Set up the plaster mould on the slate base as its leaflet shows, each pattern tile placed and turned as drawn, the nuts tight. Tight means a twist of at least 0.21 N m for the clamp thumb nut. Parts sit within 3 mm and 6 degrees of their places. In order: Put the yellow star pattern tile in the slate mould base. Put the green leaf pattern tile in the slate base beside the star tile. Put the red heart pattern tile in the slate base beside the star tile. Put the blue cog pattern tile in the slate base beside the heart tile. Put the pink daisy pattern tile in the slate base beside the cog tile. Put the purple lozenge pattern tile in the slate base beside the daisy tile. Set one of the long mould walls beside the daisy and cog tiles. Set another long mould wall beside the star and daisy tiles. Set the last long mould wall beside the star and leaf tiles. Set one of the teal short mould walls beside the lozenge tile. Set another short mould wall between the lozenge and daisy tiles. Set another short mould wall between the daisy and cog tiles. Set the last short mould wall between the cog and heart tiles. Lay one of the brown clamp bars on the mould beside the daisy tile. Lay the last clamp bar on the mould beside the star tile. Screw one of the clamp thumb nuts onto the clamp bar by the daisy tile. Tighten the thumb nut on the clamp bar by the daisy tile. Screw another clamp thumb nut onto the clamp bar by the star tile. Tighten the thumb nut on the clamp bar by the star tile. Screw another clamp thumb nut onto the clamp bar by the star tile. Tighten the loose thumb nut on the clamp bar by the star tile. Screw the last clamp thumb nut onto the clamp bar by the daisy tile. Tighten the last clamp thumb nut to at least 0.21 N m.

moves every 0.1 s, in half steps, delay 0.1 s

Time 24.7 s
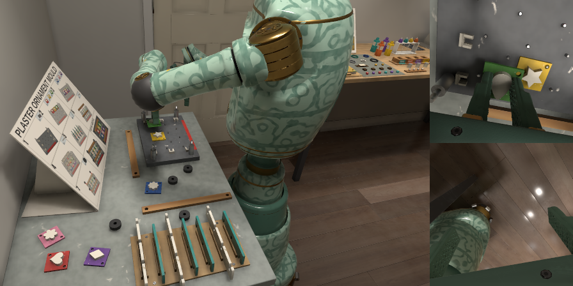C535 R482673584500600500516500599110e544631547 L455653499500600499530499405022e463588427

L501520506
hold
hold
hold
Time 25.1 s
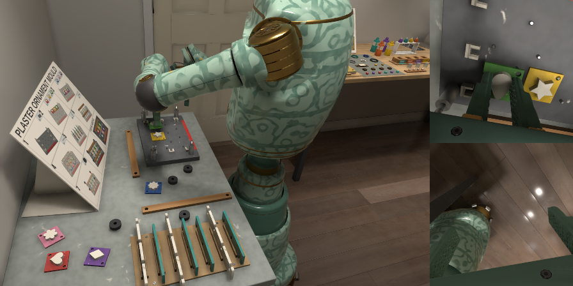C535 R482673584500600500516500599110e544631547 L455656501500600500530500405022e465590431

L501504498
L501508498
L501512498
L503512500
L500510500
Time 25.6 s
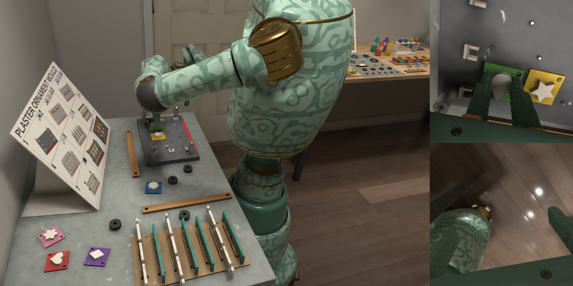C535 R482673584500600500516500599110e544631547 L455658501500600500530500404022e466591431

L500508500
L500506500
L500504500
hold
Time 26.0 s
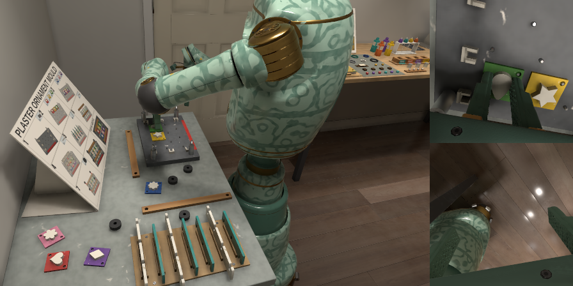C535 R482673584500600500516500599110e544631547 L455660501500600500530500405022e466592431

hold
L500500500
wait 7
L500500500500500500511
hold
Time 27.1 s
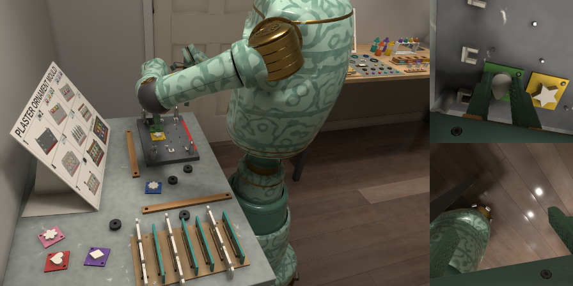C535 R482673584500600500516500599110e544631547 L455660501500600500530500404022e466592431

hold
hold
L501494498
L502482497
L500470487500502500509
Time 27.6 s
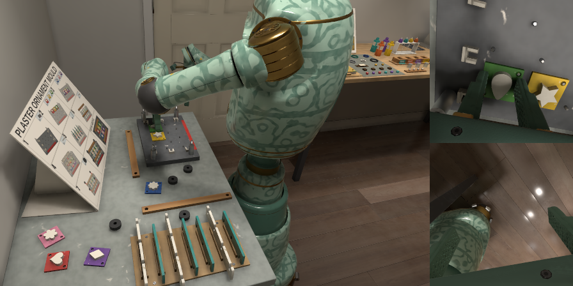C535 R482673584500600500516500599110e544631547 L455660501500600500530500404033e466592431

L495464451500506500500
L491468413500514500500
L488480387500524500500
L488492377498534499500
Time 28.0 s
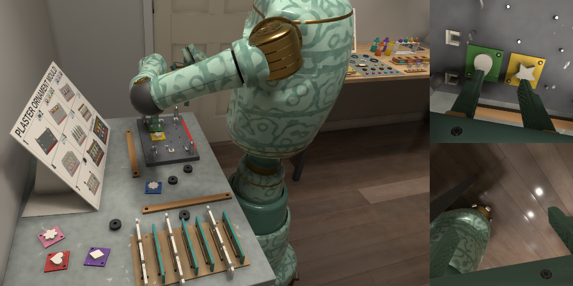C535 R482673584500600500516500599110e544631547 L454653491499600500524501403042e463588420

L490498379498540499500
L489502376498544499500
L489502376500544497500
L488500375498544499500
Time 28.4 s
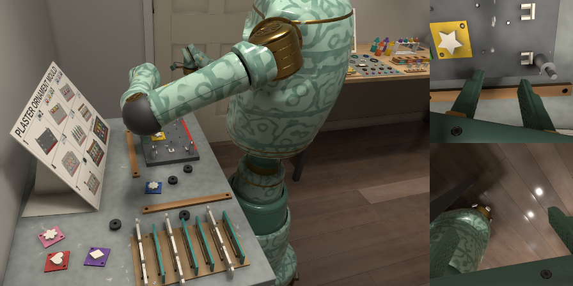C535 R482673584500600500516500599110e544631547 L452652465499600500496500400042e465586395

L488500375498544499500
L489502376498544499500
L488500377500544500500
L488500377500544500500
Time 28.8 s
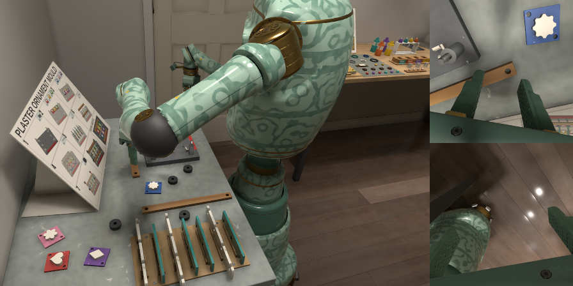C535 R482673584500600500516500599110e544631547 L449652438500600500464500407042e475582372

L488500380498544499500
L487500379498544499500
L484500379500544500500
L480500379499544502500
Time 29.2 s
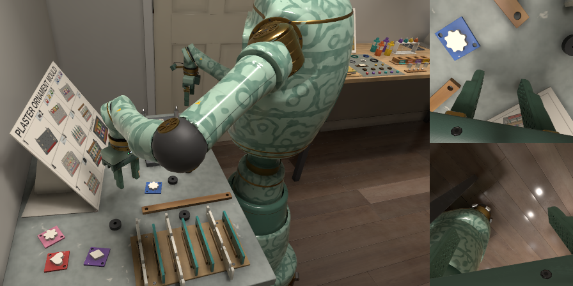C535 R482673584500600500516500599110e544631547 L446652412500600500435501424042e488576357

L466500383499546502500
L451500390500546500500
L435500397500544500500
L425500407499542502500
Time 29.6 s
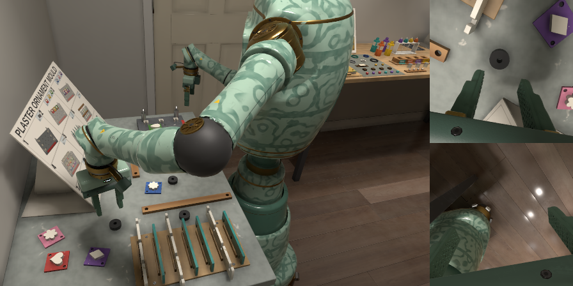C535 R482673584500600500516500599110e544631547 L439652386500600500414500450042e496571350

L419502415499538502500
L420506424499528502500
L433518439499518502500
L450526457499510502500
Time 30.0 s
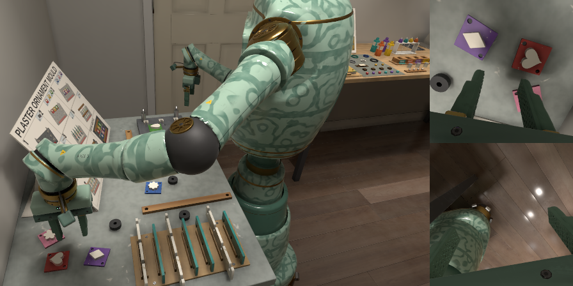C535 R482673583500600500516500599110e544631547 L423653367501600501403501474042e490574355

L473528479
L489522494
L499512502
L500504503
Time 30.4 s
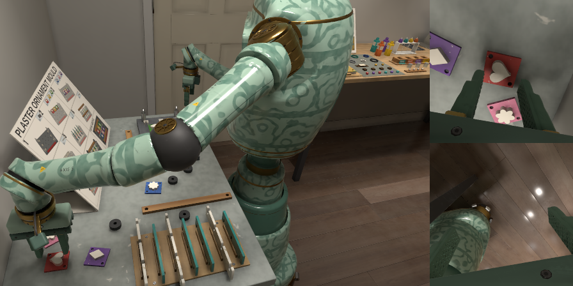C535 R482673583500600500516500599110e544631547 L416659360501600501402501478042e484579361

hold
hold
hold
L500500500
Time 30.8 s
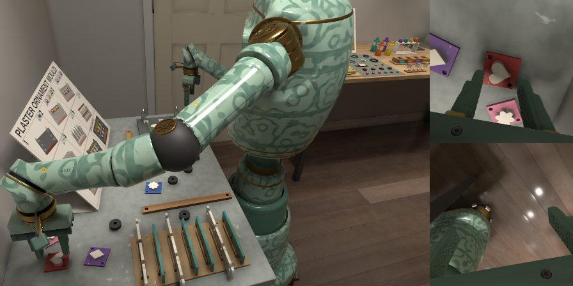C535 R482673584500600500516500599110e544631547 L416659361500600500402500479042e484579361

L500512500
L502524501
L503526500
L503522500
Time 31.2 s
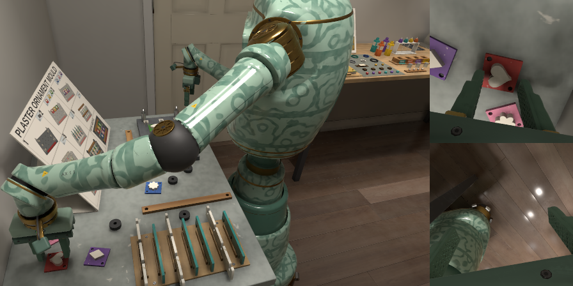C535 R482673584500600500516500599110e544631547 L416663361500600500402500479042e484580362

hold
L502504501500500500460
L501500498500500500460
L501500498500500500473
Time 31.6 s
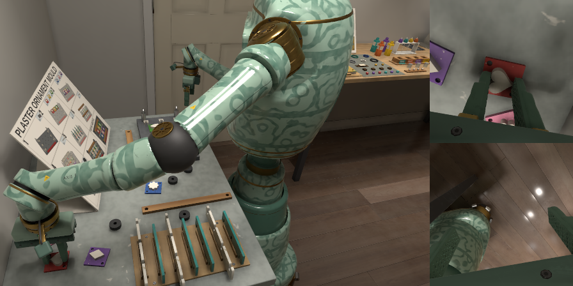C535 R482673584500600500516500599110e544631547 L417665361500600500402500479027e483582364

hold
L500496500
L502482501
L500462503500502500500
L504430511500514500500
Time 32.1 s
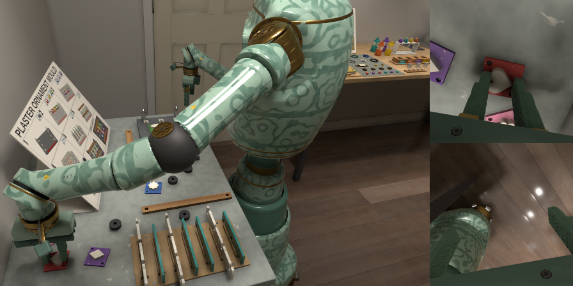C535 R482673583500600500516500599110e544631547 L417664361500600500402500479027e484581363

L512406524500530500500
L524408551500552500500
L533428578501572498500
L542458600501584498500e511480486
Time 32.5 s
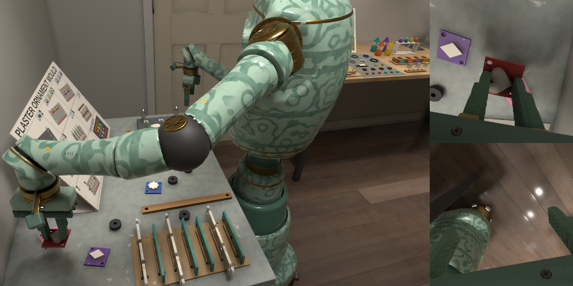C535 R482673583500600500516500599110e544631547 L419647367499600499400499501027e489573355

L548482612501588498500
L548496615502588497500
L548500615502590497500
L548500615501590498500
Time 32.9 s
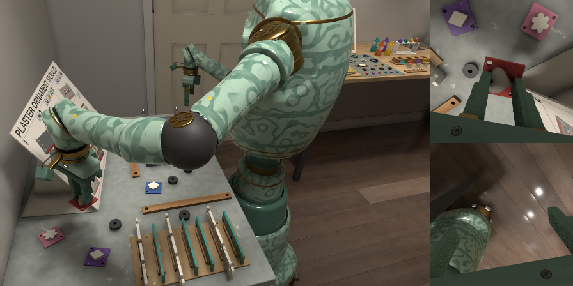C535 R482673584500600500516500599110e544631547 L428641389499600500421500561027e490571354

L550500616501590498500
L550500616501588498500
L550500616501588498500
L550500616503588500500
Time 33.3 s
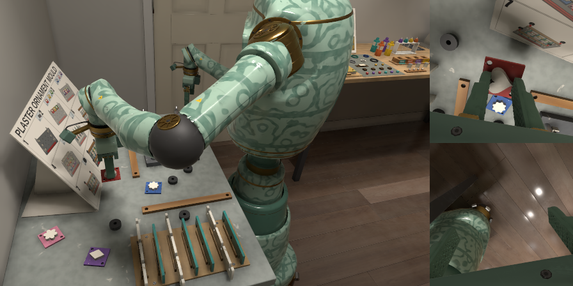C535 R482673584500600500516500599110e544631547 L438641414500600500476500597027e484576360

L549498613503588500500
L549498613500588500500
L546498614500588500500
L548500615503588500500
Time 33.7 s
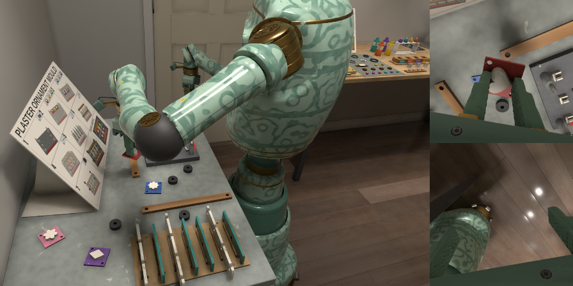C535 R482673583500600500516500599110e544631547 L449641439500600500541500591027e475582372

L549504613503584500500
L547520606500576500500
L539538593500564500500
L527554563503540500500
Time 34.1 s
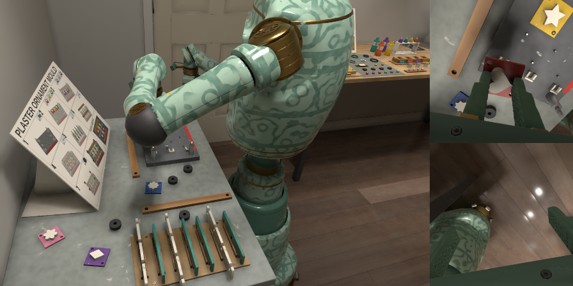C535 R482673584500600500516500599110e544631547 L459643464500600499587500549027e467588392

L514560534503520500500
L509550512502508501500
L502532501
L500516500
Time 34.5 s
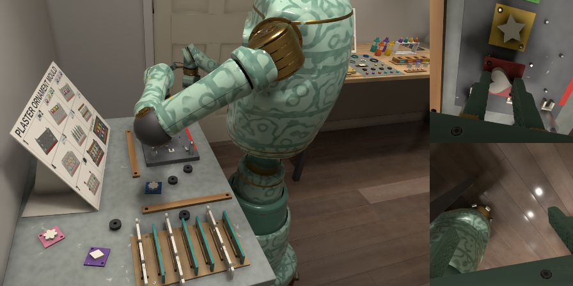C535 R482673583500600500516500599110e544631547 L463654473500600499596500529027e470597402

hold
hold
hold
L502504497
L502510497
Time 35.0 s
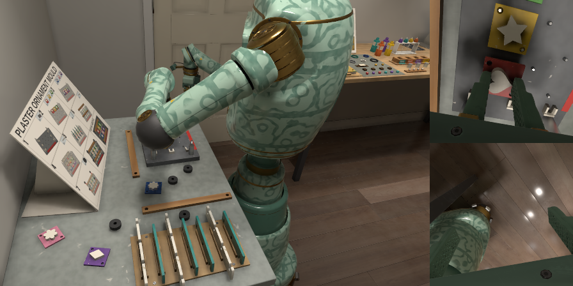C535 R482673584500600500516500599110e544631547 L462657473500600500596500529027e470598402

L501512498
L501512498
L500510500
L500508500
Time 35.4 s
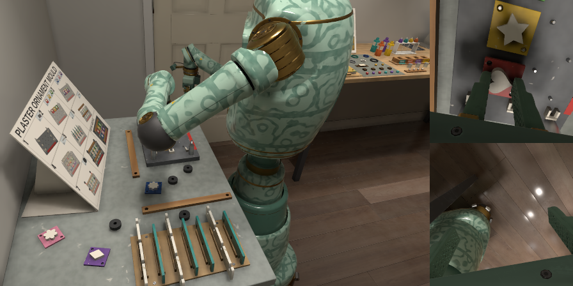C535 R482673584500600500516500599110e544631547 L463659473500600500596500530027e471599401

L502506501
L503504500
hold
hold
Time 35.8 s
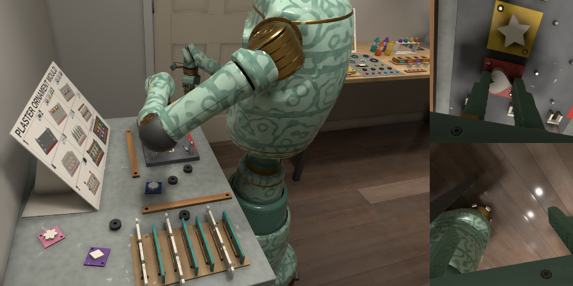C535 R482673584500600500516500599110e544631547 L463660473499600500596501530027e472600401

L500500500500500500500
hold
hold
hold
L500500500500500500512
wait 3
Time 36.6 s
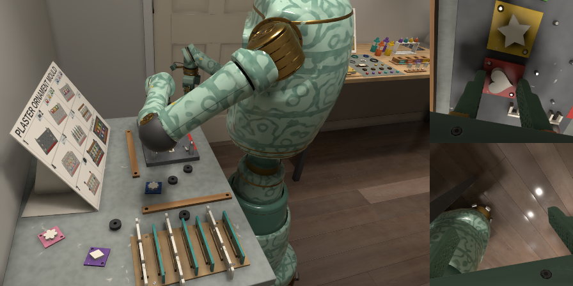C535 R482673584500600500516500599110e544631547 L462660473499600500596501529039e472600402

L503492500
L503478500501498498500
L501460488501492498506
L500434467500478500500
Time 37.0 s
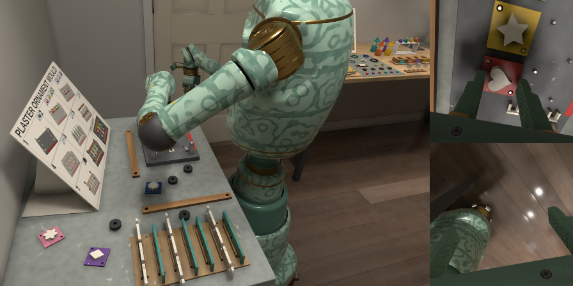C535 R482673584500600500516500599110e544631547 L463658473500600500595500530039e471599401

L499426439498460499500
L501450407498446499500
L500476384498440499500
L501492377498438499500
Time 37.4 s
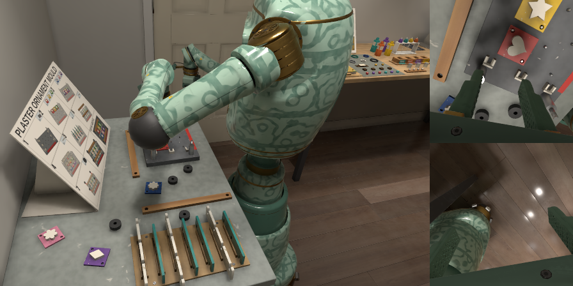C535 R482673584500600500516500599110e544631547 L463645461499600500584500555045e470590388

L501504377498436499500
L502522383498438499500
L503542401498446499500
L501556436500460500500
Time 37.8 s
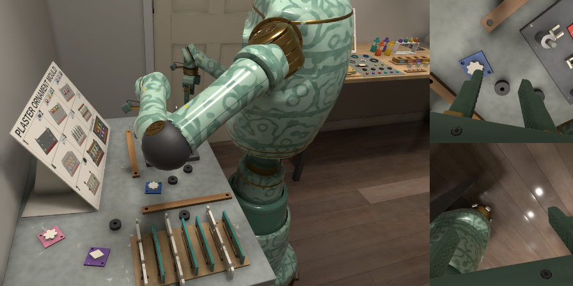C535 R482673584500600500516500599110e544631547 L463646435500600500551500586045e482583365

L500556467500478500500
L500542487
L501526498500498500500
hold
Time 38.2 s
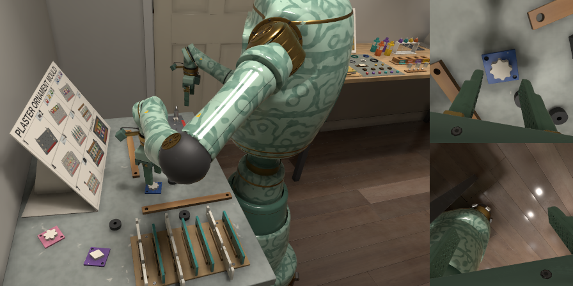C535 R482673584500600500516500599110e544631547 L463658426500600500533499595045e489585360

hold
L500498500
hold
L500502500
L500508500
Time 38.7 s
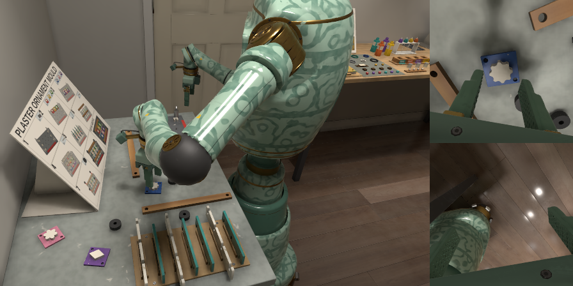C535 R482673584500600500516500599110e544631547 L463659426500600500532499595045e489586360

L500516500
L500524500
L500526500
L500518500
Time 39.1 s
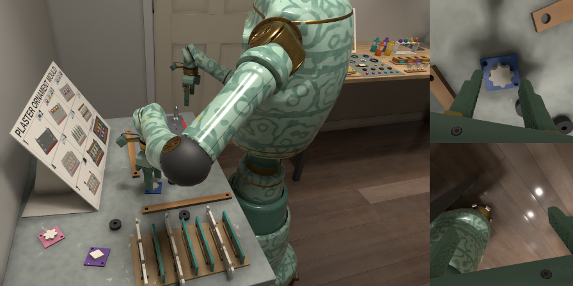C535 R482673584500600500516500599110e544631547 L463663426500600500532500595045e490587361

L498510499
hold
L500500500499500502460
L502498501499500502460
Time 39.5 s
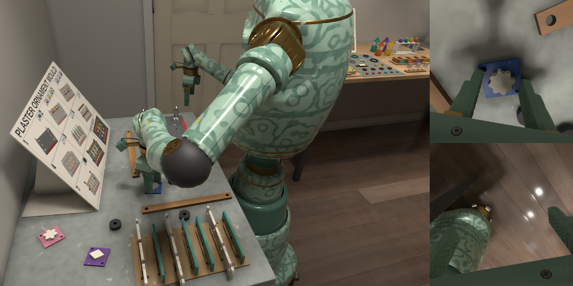C535 R482673584500600500516500599110e544631547 L463665426500600500532500595045e490589362

L502498501500500500490
L500500500500500500490
L500494500500498500490
L502478501
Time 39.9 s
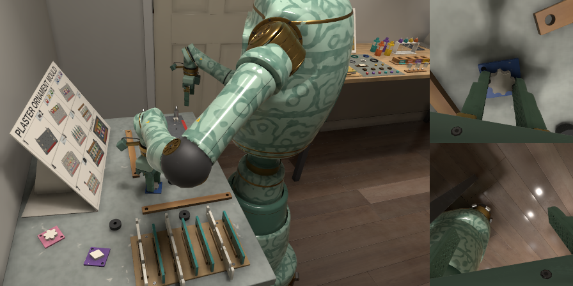C535 R482673584500600500516500599110e544631547 L463665426500600500532500595029e490589362

L504460508500486500500
L508440526500460500500
L512438550498436499500
L520454573498418499500
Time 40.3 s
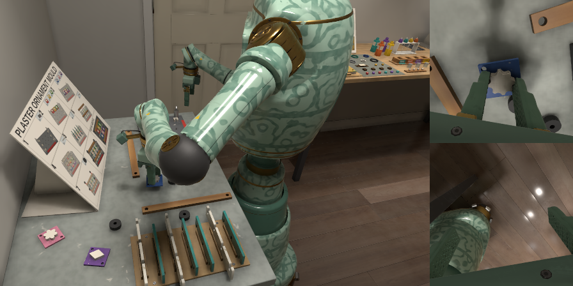C535 R482673583500600500516500599110e544631547 L464657428499600500518500598029e488586362

L524476587498410499500
L524490591500408500500
L524496591500406500500
L525498592500406500500
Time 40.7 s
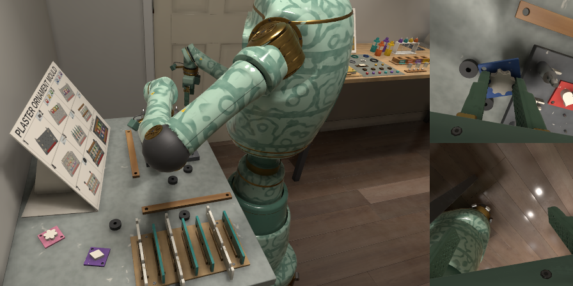C535 R482673584500600500516500599110e544631547 L468651446500600500455500590029e478590374

L526500591500408500500e469524587
L526502588500410500500e477522586
L524508581500420500500
L519516570500440500500
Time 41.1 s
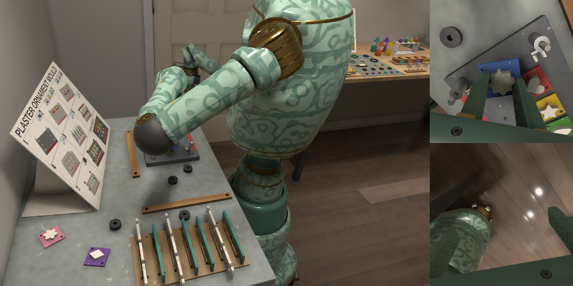C535 R482673584500600500516500599110e544631547 L473651466500600500408500540029e471595393

L514522554503462500500
L509522527503482500500
L504518508
hold
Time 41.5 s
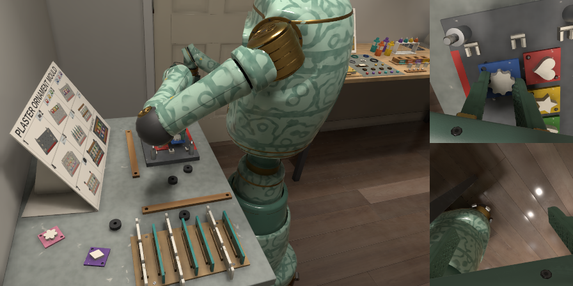C535 R482673584500600500516500599110e544631547 L476655477500600500400500510029e470598405

L501502498
hold
hold
L500504500
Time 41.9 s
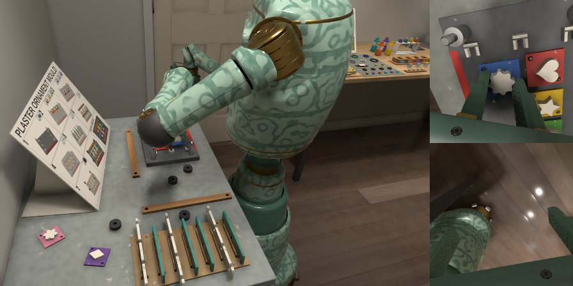C535 R482673584500600500516500599110e544631547 L476657477500600500400500510029e471599405

L499508502
L499510502
L500510500
L500510500
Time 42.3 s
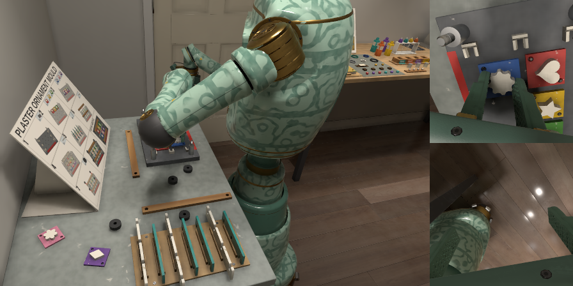C535 R482673584500600500516500599110e544631547 L476658478500600500400500510029e471600405

L500510500
L500506500
L500504500
hold
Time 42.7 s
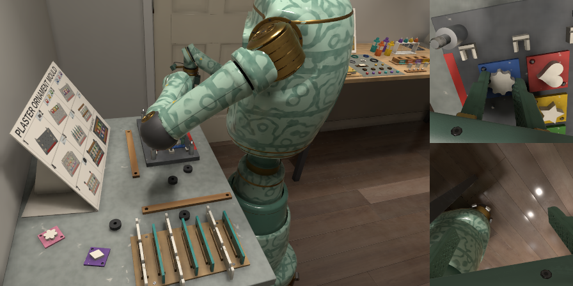C535 R482673584500600500516500599110e544631547 L476660478500600500400500510029e472601405

hold
L501502498500500500511
hold
hold
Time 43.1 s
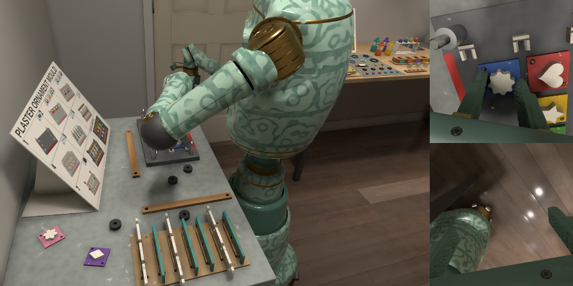C535 R482673584500600500516500599110e544631547 L476661477500600501400500510040e472601405

hold
L500490500
L500474500
L493452487
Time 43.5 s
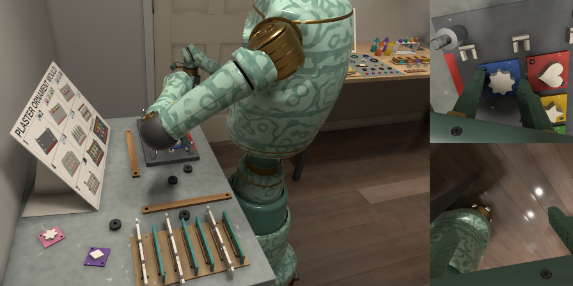C535 R482673584500600500516500599110e544631547 L476659477500600501400500510040e472601405

L481432463499500502503
L469438436498502499500e487456437
L458462410498504499500e508468410
L449484396500504500500
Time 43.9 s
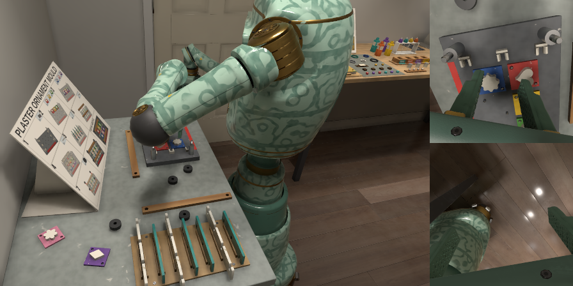C535 R482673584500600500516500599110e544631547 L471647467500600500401500511043e468593397

L447494391500504500500
L447498391498506499500
L447500391498506499500
L447500391500504500500
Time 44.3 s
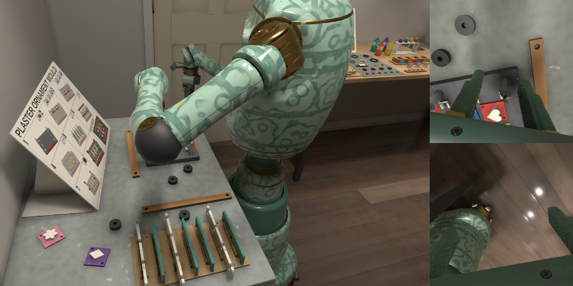C535 R482673584500600500516500599110e544631547 L460646444500600500401500515043e476587375

L445500390499504502500
L445500390499504502500
L447500391500506500500
L449500393500506500500
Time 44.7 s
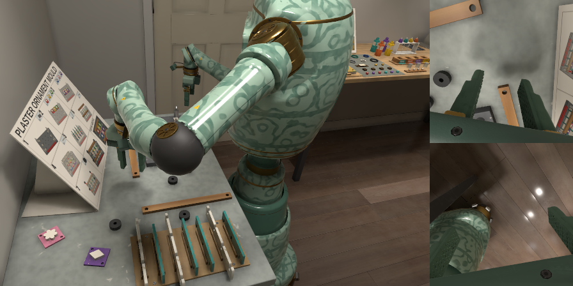C535 R482673584500600500516500599110e544631547 L448646420500600500402500518043e486580361

L447500391499504502500
L447500391499504502500
L445498390499506502500
L445498390499506502500
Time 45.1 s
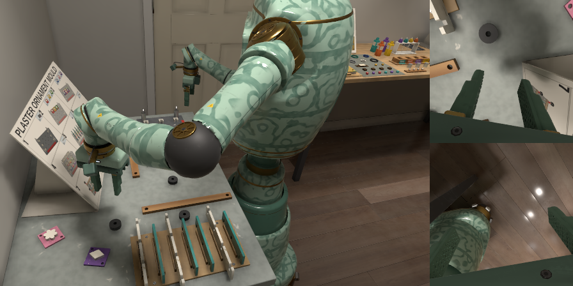C535 R482673584500600500516500599110e544631547 L436646396500600500402500522043e492575354

L446500393499504502500
L436500403499504502500
L421500422499506502500
L414506467
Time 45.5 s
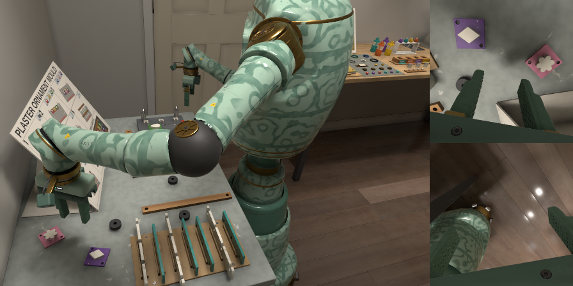C535 R482673583500600500516500599110e544631547 L423646373500600501403500525043e492574353

L416518524499504502500
L432534546
L460552535
L483554519
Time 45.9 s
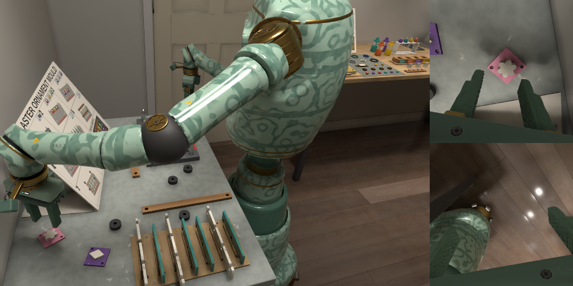C535 R482673584500600500516500599110e544631547 L408651376500600501404500528043e479580367

L496540509
L499522504
L500508503
hold
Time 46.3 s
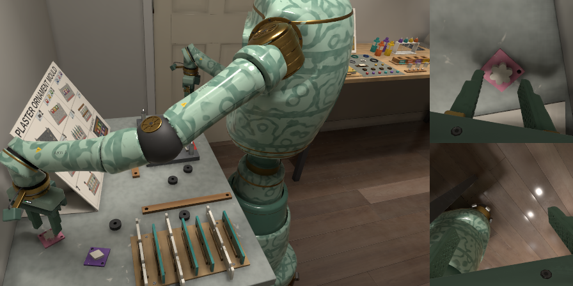C535 R482673584500600500516500599110e544631547 L406659377500600500404500528043e476584373

hold
hold
L500514500
L500526500
L502528501
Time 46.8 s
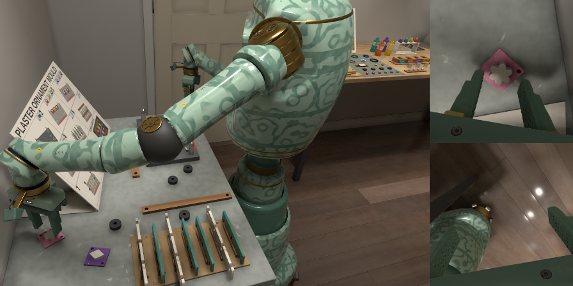C535 R482673584500600500516500599110e544631547 L406660378500600500404500528043e476585373

L502522501
L501512498
L501502498500500500460
L500498500500500500460
